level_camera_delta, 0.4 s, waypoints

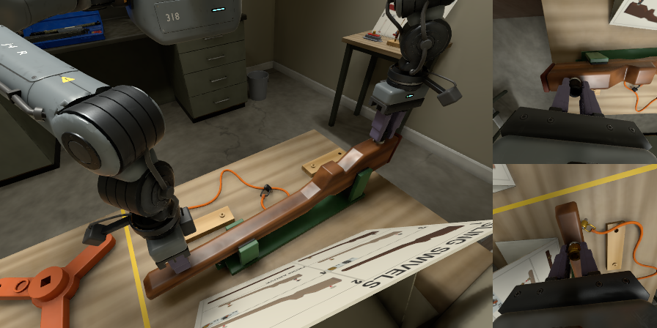R -146 420 197, 0 100 0, -46 0 89, 23. L 310 341 457, 0 100 0, -96 0 -28, 23. Camera 528, -3 68 73, 100 5 0

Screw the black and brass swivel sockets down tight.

R501500500500598500477 L499500502500595500477
